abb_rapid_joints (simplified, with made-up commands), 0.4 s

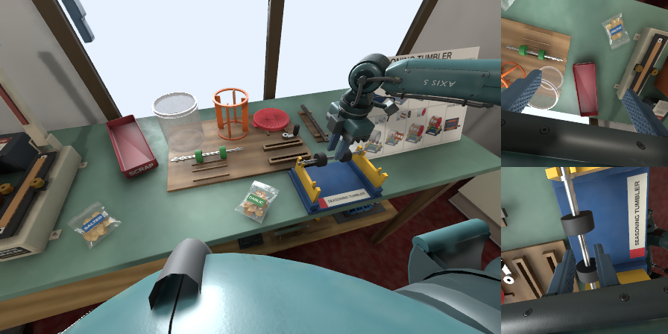R joints 110 67 -119 105 -84 79 126, 431 -349 100, -1 1 -100, -100 0 1, 26. L joints 140 24 -123 69 -46 99 -145, 495 184 395, 0 0 -100, 0 100 0, 110. Torso joints 352. Base. Head -15 48. Camera 105 -20 478, 65 -17 -74, -26 -97 0
T_ROB_R: MoveAbsJ [110.3,67.0,-118.6,105.4,-84.4,78.6,125.9], v10, fine, tool0;
T_ROB_R: g_MoveTo 26.2;
T_ROB_L: MoveAbsJ [139.6,24.3,-123.0,69.2,-46.4,99.3,-144.9], v10, fine, tool0;
T_ROB_L: g_MoveTo 110.0;
Set_torso [352.3];
Set_base [0.0,0.0,0.0];
Set_head [-14.9,48.1];

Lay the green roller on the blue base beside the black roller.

T_ROB_R: MoveAbsJ [115.6,65.4,-117.3,104.7,-80.3,83.9,111.7], v150, fine, tool0;
T_ROB_L: MoveAbsJ [139.6,24.3,-123.0,69.1,-46.4,99.3,-144.9], v10, fine, tool0;
Set_base [0.0,-0.1,0.0];
